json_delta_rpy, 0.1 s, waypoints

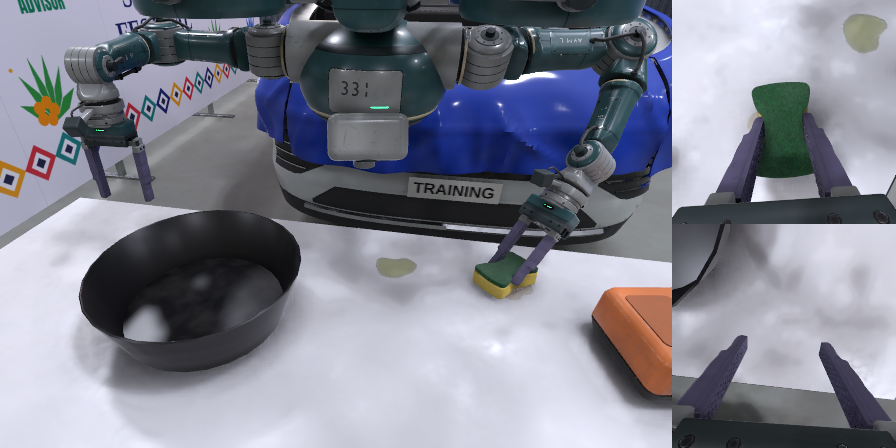R 224 -439 860, 4 0 -100, 2 -100 0, 80. L 226 270 774, 43 -50 -75, -77 -64 -1, 40. Camera 825 80 1221, -83 -15 -53, -18 98 0

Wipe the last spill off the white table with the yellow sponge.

{"right": {"position": {"x": -0.3, "y": -0.6, "z": 0.2}, "rotation": {"roll": 0.2, "pitch": 0.3, "yaw": 0.8}}, "left": {"position": {"x": -28.3, "y": -43.4, "z": 20.6}, "rotation": {"roll": 0.0, "pitch": 0.3, "yaw": -4.9}, "grip": 0.47}}
